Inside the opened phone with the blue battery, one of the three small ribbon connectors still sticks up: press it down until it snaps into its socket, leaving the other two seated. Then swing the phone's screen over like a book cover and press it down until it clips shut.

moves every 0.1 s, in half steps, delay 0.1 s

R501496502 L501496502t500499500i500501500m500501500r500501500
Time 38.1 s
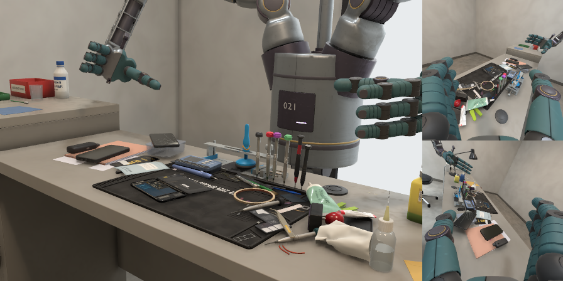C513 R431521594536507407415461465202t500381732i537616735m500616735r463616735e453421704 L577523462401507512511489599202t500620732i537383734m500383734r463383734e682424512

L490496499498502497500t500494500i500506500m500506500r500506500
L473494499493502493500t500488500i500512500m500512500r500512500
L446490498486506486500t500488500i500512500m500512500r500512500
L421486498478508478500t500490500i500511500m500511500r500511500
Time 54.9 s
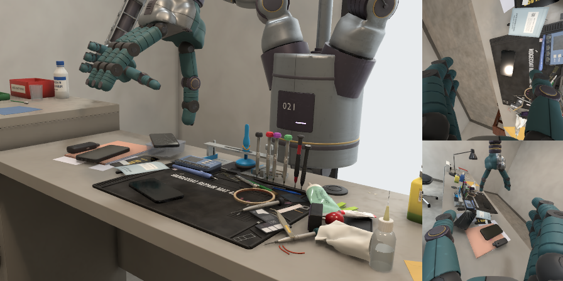C513 R431522594536507407415461465202t500381732i537616735m500616735r463616735e454420704 L468528482467591477575540553202t500620732i537383734m500383735r463383735e563384566

done
